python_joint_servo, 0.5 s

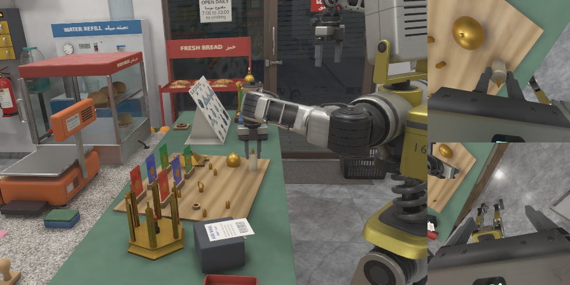R joints 154 37 -126 89 -43 101 -139, 389 -217 416, 0 0 -100, 0 -100 0, 110. L joints 92 -1 -109 47 -76 78 5, 554 5 72, 0 0 -100, -66 -75 0, 33. Torso joints 462. Base. Camera -345 942 603, 72 -60 -34, -65 -76 -5
right.servo_j([2.694, 0.647, -2.197, 1.557, -0.751, 1.768, -2.432])
right.gripper.move(0.110)
left.servo_j([1.601, -0.021, -1.901, 0.828, -1.319, 1.355, 0.091])
left.gripper.move(0.033)
torso.move(0.462)
base.move(0.000, 0.000, 0.000)

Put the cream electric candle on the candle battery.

right.servo_j([2.694, 0.646, -2.197, 1.556, -0.750, 1.768, -2.431])
left.servo_j([1.703, 0.177, -1.893, 1.087, -1.312, 1.375, 0.222])
left.gripper.move(0.020)
